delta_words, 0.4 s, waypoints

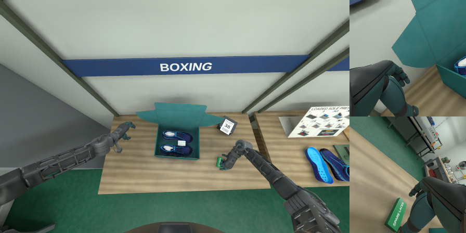R 351 928 45, -30 95 11, -34 0 -94, 63, tips 15 -6 124, 15 100 125, 6 43 74, -10 40 66. L -290 752 222, 15 98 13, -27 17 -95, 57, tips 15 -11 124, 21 -82 126, 4 -83 125, -13 -82 122. Base. Head 0 66. Camera 976, 0 91 41, 100 0 0

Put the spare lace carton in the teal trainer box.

R left 4 down 32 away 2 tipaway 0 close 1t500500500i500500500m500500500r500500500 L right 1 close 1t500500500i500500500m500499500 B500500500 E497500
